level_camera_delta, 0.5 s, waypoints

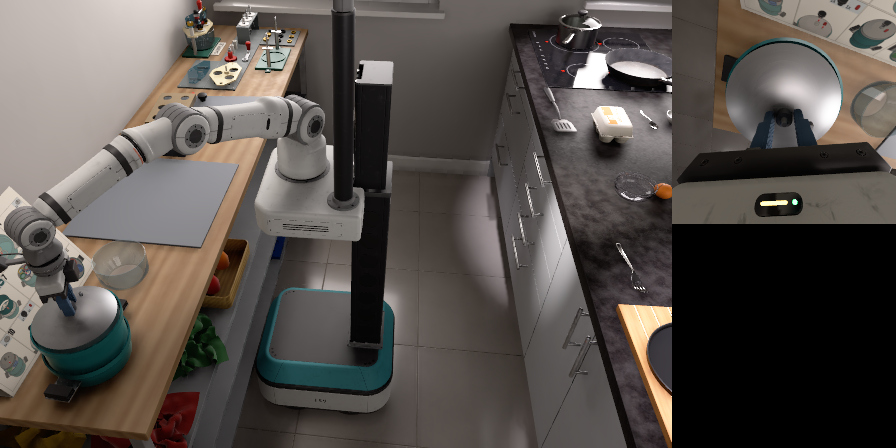R -586 920 796, 1 100 2, -26 -1 96, 26. Base. Camera 1106, -1 66 75, 100 1 0

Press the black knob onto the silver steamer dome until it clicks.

R500494501501500500521 B500500500
